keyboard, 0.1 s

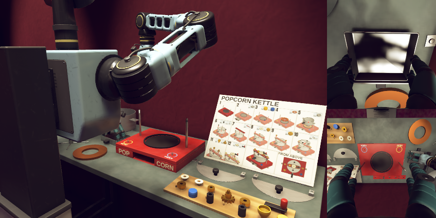R -64 119 992, 0 100 0, -82 0 58, 112, tips 19 -66 131, 19 66 131, -19 66 131, -19 -66 131. L -271 463 1194, 1 100 0, 78 -1 -63, 112, tips 19 65 131, 19 -67 130, -19 -67 130, -19 65 130. Base. Camera 1301, 0 25 97, 100 1 0

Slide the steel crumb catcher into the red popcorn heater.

R> d7 f5 s6 e4 L> d1 r10 s2 x11 thumb 0 7 0 index 0 -11 3 middle 0 -11 2 ring 0 10 3
